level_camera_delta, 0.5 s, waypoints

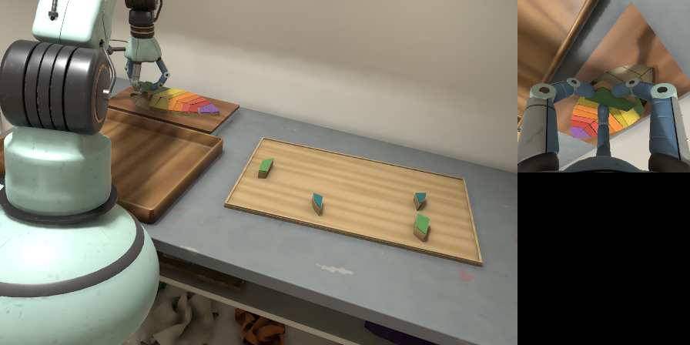R -260 526 1257, 0 100 0, 16 0 99, 29, tips 0 -23 132, 19 10 132, -20 11 132. Base. Camera 600, 5 51 86, 100 -10 0

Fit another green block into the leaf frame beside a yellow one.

R497510502501499501485t500501500i495500497m506497497
